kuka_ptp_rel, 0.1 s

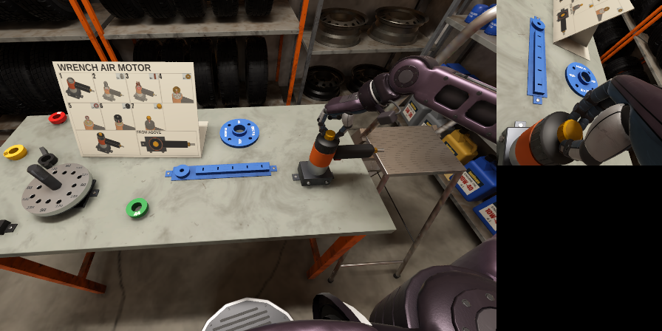R joints 81 83 -80 102 105 -58 -27, 455 -336 196, -1 -1 -100, 75 67 -1, 18, tips 13 21 104, 19 52 105, 5 51 106, -9 36 47, -18 35 42. Torso joints 717. Base. Camera 122 -24 581, 59 -17 -79, -28 -96 0

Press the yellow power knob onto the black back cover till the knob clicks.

GRIP(3.2)
SET_thumb({thumb_x 0.0, thumb_y -0.1, thumb_z 0.9})
